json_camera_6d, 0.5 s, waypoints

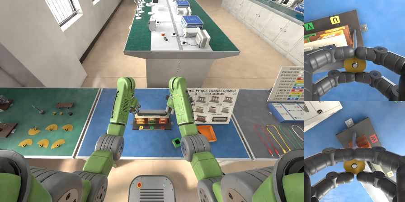R 135 68 796, 0 61 79, -47 70 -54, 0, tips 19 -6 129, 18 6 129, -18 10 130, -18 -9 131. L -134 67 801, 0 61 79, -97 -21 16, 0, tips 19 7 129, 18 -7 131, -18 -5 129, -18 6 130. Base. Head 0 52. Camera 1687, 0 -61 -79
{"right": {"position": [0.135, 0.068, 0.796], "rotation": [0.885, 0.369, -0.285, -0.466, 0.699, -0.542], "gripper": 0.000, "thumb": [0.019, -0.006, 0.129], "index": [0.018, 0.006, 0.129], "middle": [-0.018, 0.010, 0.130], "ring": [-0.018, -0.009, 0.131]}, "left": {"position": [-0.134, 0.067, 0.801], "rotation": [-0.262, 0.765, -0.589, -0.965, -0.206, 0.162], "gripper": 0.000, "thumb": [0.019, 0.007, 0.129], "index": [0.018, -0.007, 0.131], "middle": [-0.018, -0.005, 0.129], "ring": [-0.018, 0.006, 0.130]}, "base": [0.000, 0.000, 0.000], "head": [0.000, 0.909]}

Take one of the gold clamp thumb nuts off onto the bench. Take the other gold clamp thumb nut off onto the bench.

{"right": {"position": [0.134, 0.068, 0.796], "rotation": [0.810, -0.467, 0.356, 0.587, 0.643, -0.492], "gripper": 0.000, "thumb": [0.018, -0.003, 0.127], "index": [0.018, -0.001, 0.125], "middle": [-0.018, 0.002, 0.125], "ring": [-0.018, 0.002, 0.125]}, "left": {"position": [-0.135, 0.067, 0.798], "rotation": [0.740, 0.531, -0.413, -0.673, 0.583, -0.456], "gripper": 0.000, "thumb": [0.018, 0.004, 0.126], "index": [0.018, 0.002, 0.124], "middle": [-0.018, 0.003, 0.124], "ring": [-0.018, -0.002, 0.126]}, "base": [0.000, 0.000, 0.000], "head": [0.000, 0.909]}
